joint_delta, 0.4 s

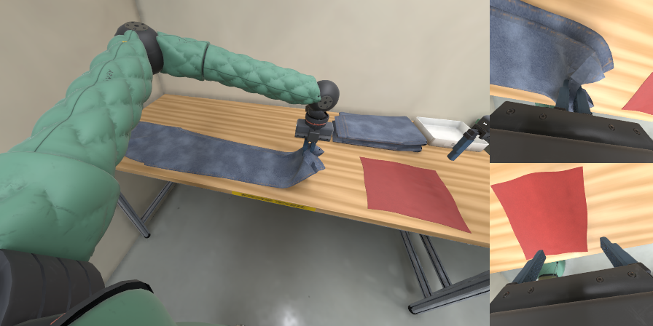R joints 95 67 -87 103 -87 96 -149, 747 -461 983, 0 0 -100, 10 -100 0, 105. L joints 105 28 -107 108 99 -76 82, 710 -6 908, 0 -1 -100, 9 -100 1, 9. Torso joints 572. Base. Head 20 42. Camera 141 25 1337, 69 26 -67, 34 -94 -1

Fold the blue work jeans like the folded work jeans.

R500500500499500500499500 L534584518538533483458498 B500500500
